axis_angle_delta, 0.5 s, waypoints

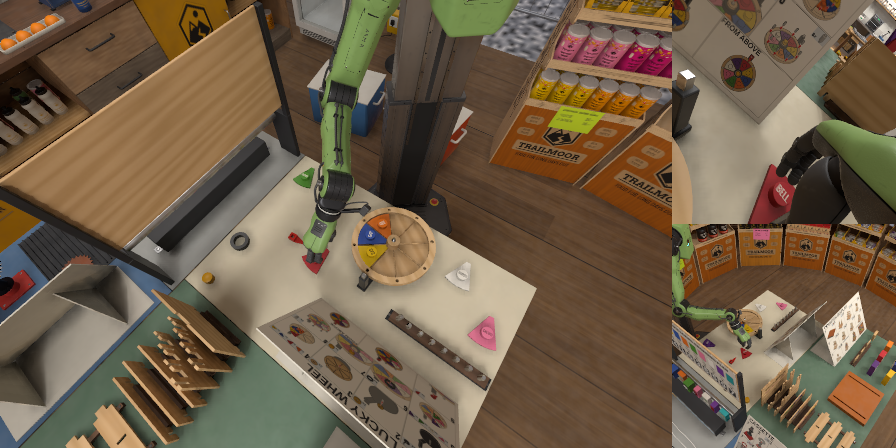R 460 -357 65, -13 -2 -99, 82 -56 -10, 49, tips 15 15 125, 24 79 125, 6 79 125, -10 40 66. Base. Camera 791 -276 849, -46 -5 -89, 1 100 -6

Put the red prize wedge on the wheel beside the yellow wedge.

position: 1.1 -3.0 -1.0; rotation: 0.11 -0.86 -0.50 9.0; gripper: 4.9; thumb: 0.0 -0.1 0.0; index: 0.0 0.0 0.0; middle: 0.0 -0.1 0.0; ring: 0.0 0.0 0.0
base: 0.0 0.0 0.0
